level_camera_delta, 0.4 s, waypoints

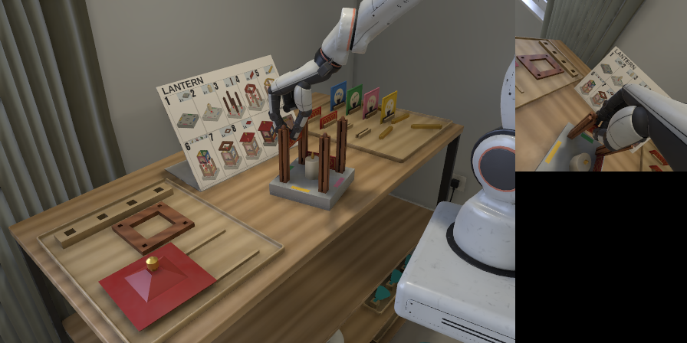R 56 425 954, -4 100 3, -86 -5 51, 0, tips 21 55 176, 34 75 177, 8 75 177, -15 61 79, -31 59 72. Base. Camera 585, -3 49 87, 100 6 0

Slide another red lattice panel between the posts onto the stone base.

R499561499500501500500t500515495i498493497m500493496r500500500l501499500 B500500500
